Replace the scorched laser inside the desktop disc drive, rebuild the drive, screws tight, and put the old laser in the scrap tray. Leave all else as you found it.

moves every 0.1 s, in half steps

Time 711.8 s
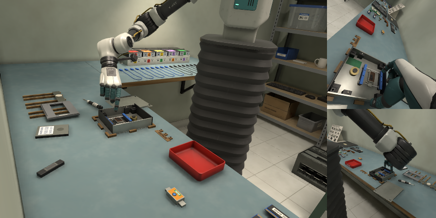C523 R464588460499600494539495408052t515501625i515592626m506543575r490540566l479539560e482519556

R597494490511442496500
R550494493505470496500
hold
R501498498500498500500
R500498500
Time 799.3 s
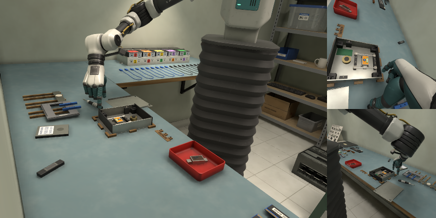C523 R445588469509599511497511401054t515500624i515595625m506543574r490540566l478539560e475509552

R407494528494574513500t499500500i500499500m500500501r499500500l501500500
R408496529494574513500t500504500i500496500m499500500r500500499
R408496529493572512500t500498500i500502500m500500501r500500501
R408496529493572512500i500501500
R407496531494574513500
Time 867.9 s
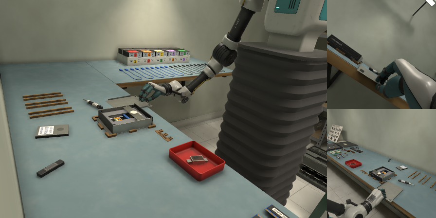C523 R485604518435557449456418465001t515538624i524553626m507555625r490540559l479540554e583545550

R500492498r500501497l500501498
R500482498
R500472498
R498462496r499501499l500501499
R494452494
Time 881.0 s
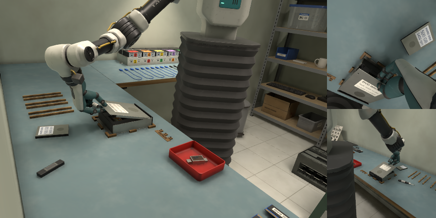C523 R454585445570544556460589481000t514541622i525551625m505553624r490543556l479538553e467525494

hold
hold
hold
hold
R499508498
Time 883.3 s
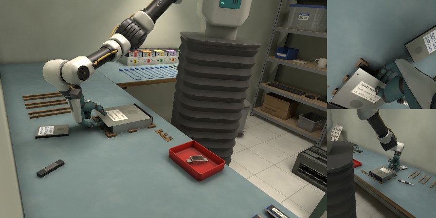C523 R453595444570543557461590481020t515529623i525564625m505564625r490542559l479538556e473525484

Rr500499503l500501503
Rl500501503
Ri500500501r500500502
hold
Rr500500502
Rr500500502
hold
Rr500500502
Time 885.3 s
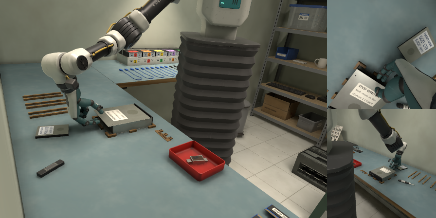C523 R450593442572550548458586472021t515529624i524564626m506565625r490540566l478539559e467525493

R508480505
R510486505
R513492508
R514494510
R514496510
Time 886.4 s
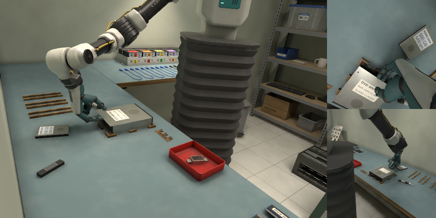C523 R452590444572551548458586472021t515529624i524564626m506565625r490540566l478539559e464525499

R481458489494500509500m500498500
R478438488488500518500m500499500
R490432495485498521500
R500454500488498515500m500501500
R503480501
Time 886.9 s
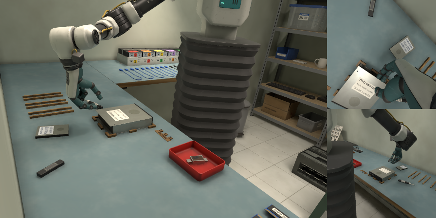C523 R448578442563564543447577464021t515529624i524564626m506564626r490540566l478539559e455516508

hold
hold
hold
hold
R503498501
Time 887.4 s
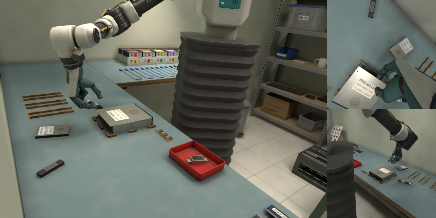C523 R448578441563564543447577463021t515529624i524564626m506565626r490540566l478539559e454516508

hold
hold
hold
B500501498
B502505490
B504511479
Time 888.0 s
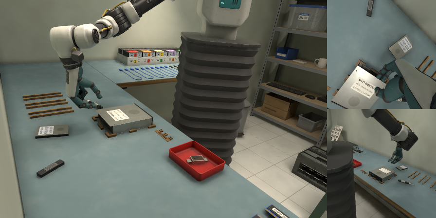C523 R448579443565564541447577465021t515529624i524564626m506565626r490540566l478539559e455516509

B506518468
B508523459
B511528449
B512532441
B514536434
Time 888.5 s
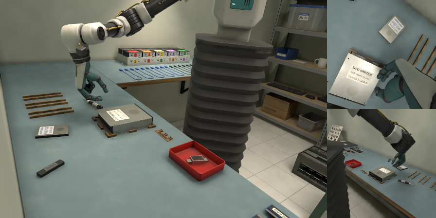C523 R450578461571564529441577475021t515529624i524564626m506565626r490540566l478539559e467516523

B515538429
B516540424
B517542421
B517542421
B517542421
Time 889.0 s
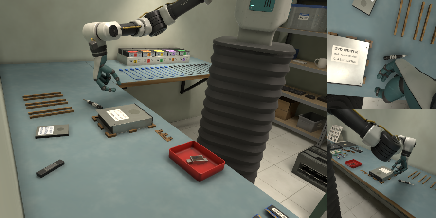C523 R459578488576564507436577493021t515529624i524564626m506565626r490540566l478539559e493516542

B517540424
B516539427
B514536432
B513533439
B511528448
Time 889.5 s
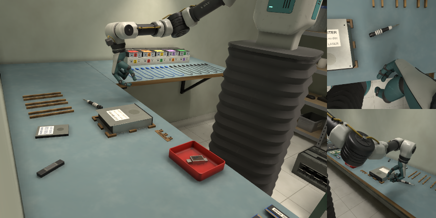C523 R472578509576564488436577510021t515529624i524564626m506565626r490540566l478539559e520516552

B509524455
B507518465
B504513476
B502507487
hold
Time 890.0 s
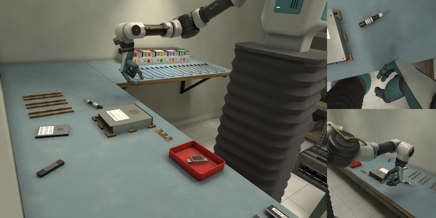C523 R479578516574564480438577516021t515529624i524564626m506565626r490540566l478539559e533516554

hold
hold
hold
hold
hold
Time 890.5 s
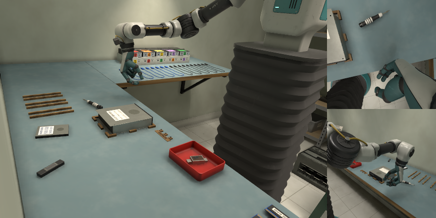C523 R478578516574564480438577516021t515529624i524564626m506565626r490540566l478539559e533516555

Rt500497501i500505501m500497498
Rt500485503i498518503m499486487
Rt500471502i496531501m499481470
Rt500465498i493533497m500484459
Rt500474496i494523495m501493468
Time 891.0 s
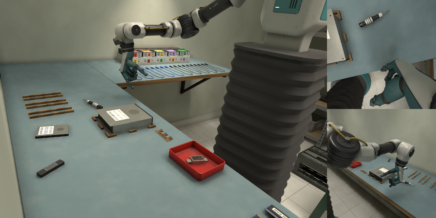C523 R478578516574564480438577516060t515497625i519599626m506543587r490540566l478539559e533516555

Ri495511497m501498484
Rm500499494
Rm500500495
Rm500501496
hold
hold
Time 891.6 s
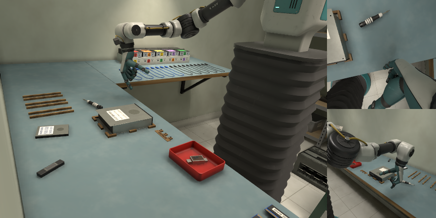C523 R478578516574564480438577516072t515488623i515606623m506543574r490540566l478539559e533516555

R518502470489472505500t500512501i500488502
R537506441479442509500t500516500i500481497
R545508426472428512500t500515497i500483495
R543506427472426514500t500512490i501485483
R542508429469430516500t501512484i501489486
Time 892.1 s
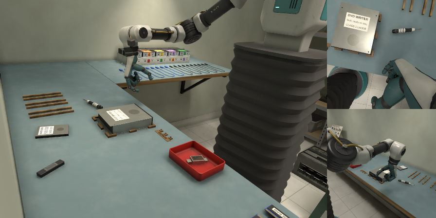C523 R486581503572569504435570472041t515507620i515582617m506544574r490540566l478539559e536523551

R541506427469432516500t501510487i501490491
R541502427469430518500t501512492i501490498
R537496426469432522500t501510497i502488500
R537496424468434524500t501512499i501488500
R537496426468436524500i501495500
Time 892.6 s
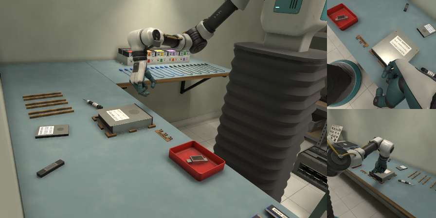C523 R495582485550584522459544420015t517525607i518564608m506543574r490540566l478539559e543532544

R535494426468438526500i501495500
R531494424468440526500t500505500i500496500
R529496421468444526500i500499500
R529496421468448528500t500499499i500496499m500500499r500500499l501500499
R527496421470450528500t500500499i500499500m500501500r500500501l501500500
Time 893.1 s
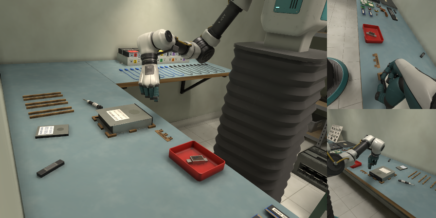C523 R502582464517598513502513401005t517532607i518560608m506543574r490540566l479539559e551541533

R525502421470454526500t500503500i500499500m500500501r500500501
R522528416473460518500m500500501l500500501
R521552420480466509500t501500500i500498499r500500499
R513538449489480505500t501502498i501496498m500500497r500500497l500500498
R505512480t500500499i500499499m500500499r499500500l501500500
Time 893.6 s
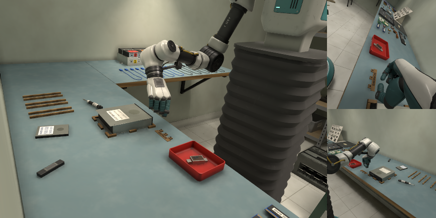C523 R507590444502600496533495406002t518534606i519557607m506543574r490540565l479539559e558546515

Rt500503499i500498499m500500499r500500499l500500499
Rt500500501i500502501m500500502r500500501l500500501
R504498503t500500501i500502501
hold
R502522500
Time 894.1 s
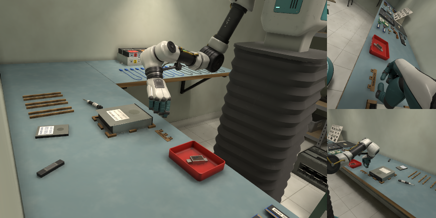C523 R507590445501600495533495406000t518536606i519558608m506543574r490540566l479539559e558546516

R500564500500500498500
R500572500
R500540500
R500508500
hold
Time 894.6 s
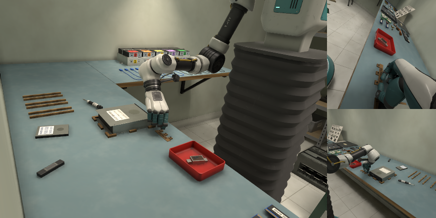C523 R506602445503600495533495406001t518535606i519559608m506543574r490540566l479539559e559547513

hold
hold
R506504499
R510510497
R510512497
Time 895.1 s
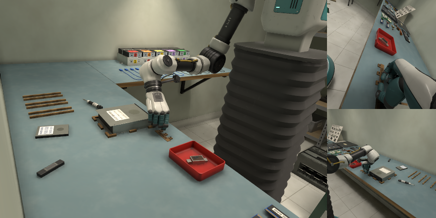C523 R507603445502600495533495406001t518535606i519559608m506543574r490540566l479539559e560547513

R504508499
R502506498
R502504498
hold
hold
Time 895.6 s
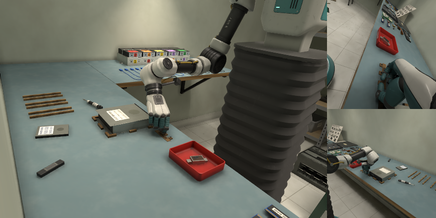C523 R508605445502600495533495406001t518535606i519559608m506543574r490540566l479539559e560547513

hold
Rt500504500i500495500
hold
Rt500504500i501495500
Rt500503500i501496500
Rt500499499i500499499
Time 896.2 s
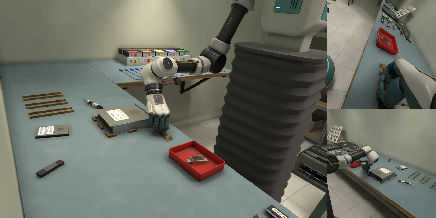C523 R508605444502600495533495406000t518539606i519554609m506543574r490540566l479539559e560547513

Rt500501498i500497498m500500498r500501498l500500498
Rt500502498m500500497r500500497
Rt501503499m500500497r500500497l501500497
Ri501497499m500500497r500500497
Rm500500497r500500497l501501498
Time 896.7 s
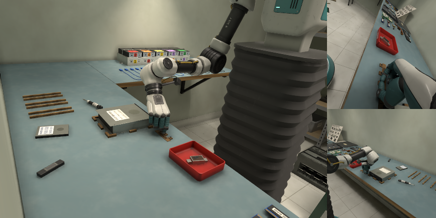C523 R508605444502600495533495406000t518539606i519553608m506544570r490540562l479539556e560547513

Rm500500497l501499499
hold
hold
Rl501500499
Rl501500499
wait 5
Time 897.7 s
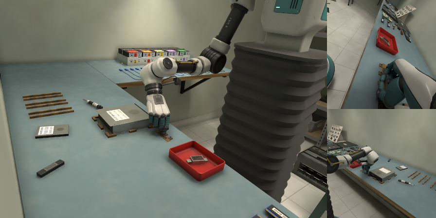C523 R508605444502600495533495406000t518539606i520553608m506544568r491540560l480538554e560547513

R500496500
hold
R498496498
hold
hold
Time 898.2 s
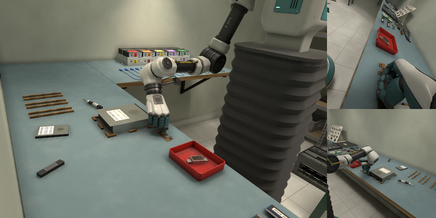C523 R507605444502600496533495406000t518539606i520553608m506544568r491540560l480538554e560547512

hold
R500494498
hold
R500494500
R500494500
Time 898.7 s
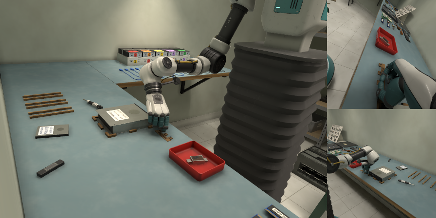C523 R507604444502600495533495406000t518539606i520553608m506544568r491540560l480538554e560547512

R500492498
R500488498
R500484498
R502484500
R504488501
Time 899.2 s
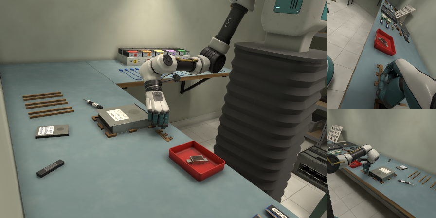C523 R507602444502600495533495406000t518539606i520553608m506544568r491540560l480538554e560547513

hold
hold
hold
R498456500
R492420503498502500500
R460432510498510502500
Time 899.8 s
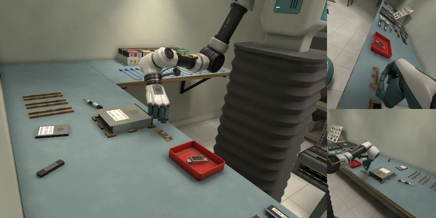C523 R506593444502600495533494406000t518539606i520553608m506544568r491540560l480538554e558546515

R428470520496518501500
R408490525494524501500
R401496528493526503500
R399498528495526503500
R401498526495524503500
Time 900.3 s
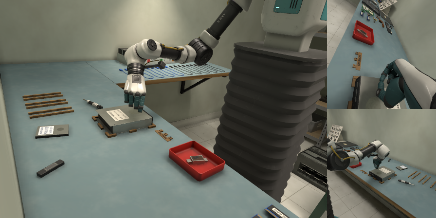C523 R483590451499600490513491401000t518539606i520553608m506544568r491540560l480538554e544540521

R403496527493524503500
R403496527493526503500
R403496527495526503500
R403498527495526505500
R414510524495522505500
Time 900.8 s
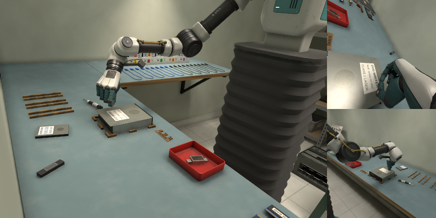C523 R456590458494599486490485402000t518539606i520553608m506544568r491540560l480538554e531531517

R430520520495518503500
R462514511498510502500
hold
hold
hold
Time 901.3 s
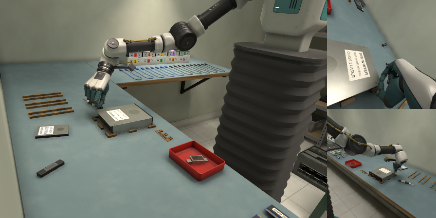C523 R446593461492598484482483403000t518539606i520553608m506544568r491540560l480538554e525524511

hold
hold
R504496501
hold
R506496503
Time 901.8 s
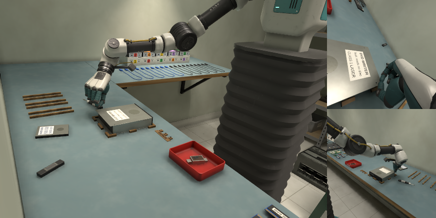C523 R446593461492598485483483403000t518539606i520553608m506544568r491540560l480538554e525525511

hold
hold
R507496497
R509498495
R509500495
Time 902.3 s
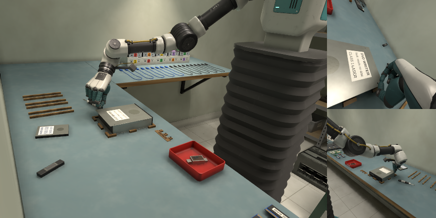C523 R447594460492598485483483403000t518539606i520553608m506544568r491540560l480538554e526525512

R507500497
hold
R504498501
hold
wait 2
R502496500
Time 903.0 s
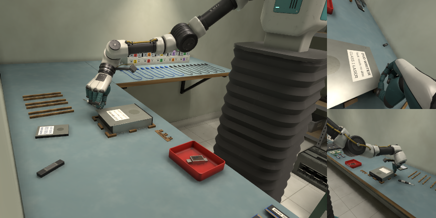C523 R447595460492598485483483403000t518539606i520553608m506544568r491540560l480538554e526526511

hold
R502496498
hold
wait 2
R504496501
R504498501
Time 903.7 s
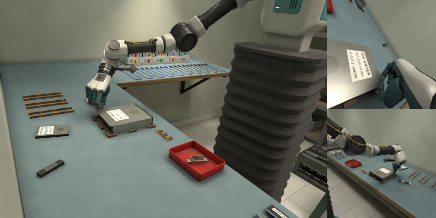C523 R447595460492598485483483403000t518539606i520553608m506544568r491540560l480538554e525525511

hold
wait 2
R504496499
R504498499
hold
hold
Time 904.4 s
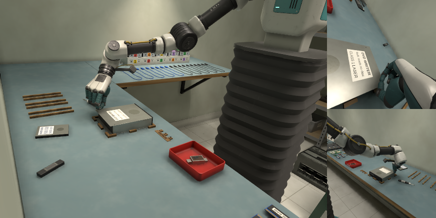C523 R447595460492598485483483403000t518539606i520553608m506544568r491540560l480538554e525525510

hold
R504496501
hold
hold
R504496501
hold
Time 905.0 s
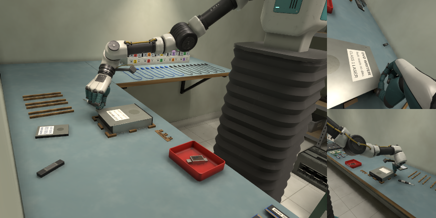C523 R447596460492598485483483403000t518539606i520553608m506544568r491540560l480538554e525525510

hold
R504496501
R504498501
hold
hold
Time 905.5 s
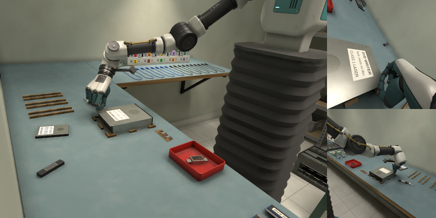C523 R447596460492598485483483403000t518539606i520553608m506544568r491540560l480538554e525525510

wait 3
R502492500
hold
hold
Rt500502499i500499499
Rt499500500i500501500
Rt500498500i500502500
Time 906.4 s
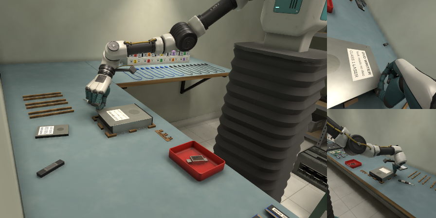C523 R447596460492598485483483403000t519538607i520553608m506544568r491540560l480538554e525525510

Rt500496499i500504500
Rt500496500
Rt499499500i499504500m500500503r500500502l500500502
Rm500500504r500501504
Rm500500505l499501504
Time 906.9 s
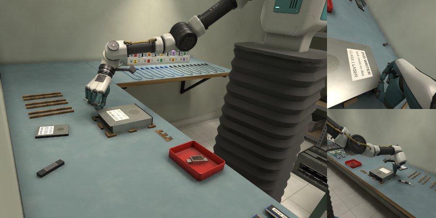C523 R447596460492598485483483403001t518535606i519559608m506543571r491540563l479538556e525524510

Rr499501503l500500503
Rr499500502l500500503
Rm500500501
Rr500500501
Rr500500501
hold
R504494499
R504488499
R504484501
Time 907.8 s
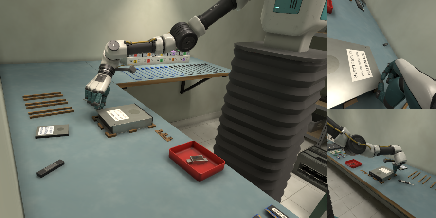C523 R447595460492598485483483403001t518535606i519559608m507543574r490541566l479539560e525525510

R502480502
R500478502
R500484502
hold
hold
hold
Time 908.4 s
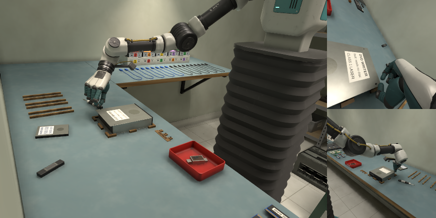C523 R446592460492598485483483403001t518535606i519559608m507543574r490541566l479539560e525525512

R534484487502494500500
R568474473504486499500
R596480463504480499500
R607488457504478499500
R614496454505476497500
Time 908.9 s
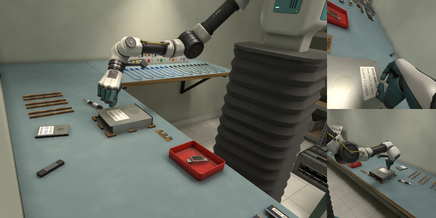C523 R463589453494599487495487401001t518535606i519559608m507543574r490541566l479539560e536534518

R614496452505474497500
R614498454507474497500
R614498454507476497500
R614498452505476497500
R612496453505476497500
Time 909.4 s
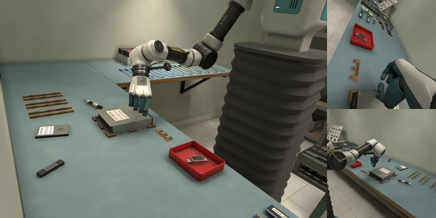C523 R493589441499600491517491402001t518535606i519559608m507543574r490541566l479539560e552544514

R609498455507476497500
R607504457507476497500
R575538468504482499500
R534576485
R510570497500498498500
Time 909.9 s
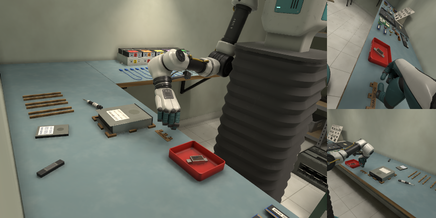C523 R515597432502600495533495406001t518535606i519559608m507543574r490541566l479539560e567548503

R502530500
hold
hold
hold
hold
